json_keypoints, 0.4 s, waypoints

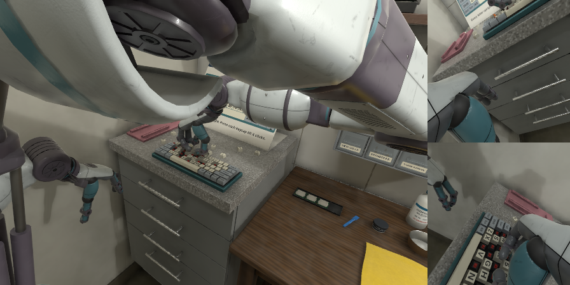R 510 -11 903, -5 -12 -99, 34 93 -13, 8, tips 24 37 133, 26 77 134, 9 54 92. L 291 200 782, 2 2 -100, -100 1 -2, 119, tips 22 14 152, 30 -130 154, 6 -130 154. Base. Camera -162 -305 1332, 84 28 -47, 35 -93 7
{"right": {"points": [515.8, 2.8, 1021.6, 505.1, -24.4, 904.4, 514.9, 1.9, 900.8], "thumb": [23.9, 37.0, 133.4], "index": [26.5, 77.3, 133.8], "middle": [8.9, 54.1, 92.3]}, "left": {"points": [289.1, 197.4, 901.7, 221.7, 200.8, 780.5, 360.6, 198.8, 782.9], "thumb": [21.5, 13.8, 151.9], "index": [29.9, -129.6, 153.6], "middle": [5.8, -130.1, 154.5]}, "base": [0.0, 0.0, 0.000]}

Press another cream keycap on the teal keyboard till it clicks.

{"right": {"points": [538.5, -12.4, 1044.3, 529.3, -36.8, 926.2, 539.9, -9.0, 923.4], "thumb": [24.0, 36.2, 133.5], "index": [25.6, 79.5, 136.1], "middle": [8.8, 54.1, 92.5]}, "left": {"points": [290.1, 197.3, 902.3, 222.7, 200.8, 781.1, 361.7, 198.7, 783.6], "thumb": [21.4, 13.5, 151.9]}}
